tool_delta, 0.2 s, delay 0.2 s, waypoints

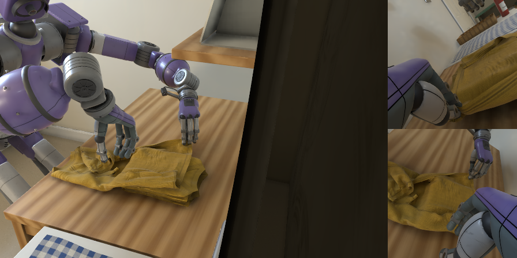R -178 419 620, -10 98 -17, 49 20 85, 30, tips 15 24 124, 21 69 126, 4 69 125, -12 70 122. L -8 532 874, 4 91 -41, -10 41 91, 0, tips 15 -43 124, 22 -53 126, 4 -47 125, -12 -47 122. Base. Camera 592, 2 49 87, 100 -3 0

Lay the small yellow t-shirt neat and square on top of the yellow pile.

R500500500500500501501m500500500r500500500 L499481482484497503501t504465480i496527487m501511493 B500500500
